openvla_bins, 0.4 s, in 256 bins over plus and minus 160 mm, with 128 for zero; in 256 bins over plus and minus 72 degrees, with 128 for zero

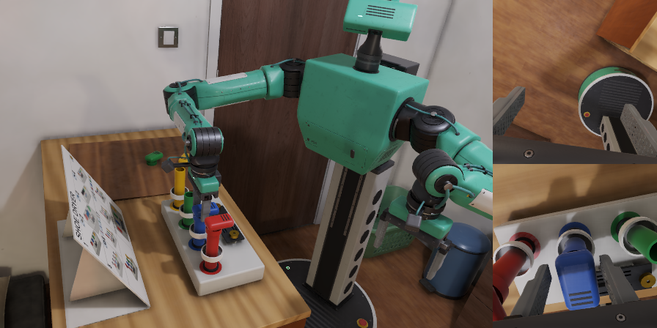R -123 124 1089, -11 86 50, -41 -50 76, 56. L 334 196 854, -10 86 49, -70 -41 58, 110. Base. Camera 833, 11 -86 -49

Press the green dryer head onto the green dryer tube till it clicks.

127 128 130 128 128 128 129 128 128 128 128 128 128 255 128 128 128
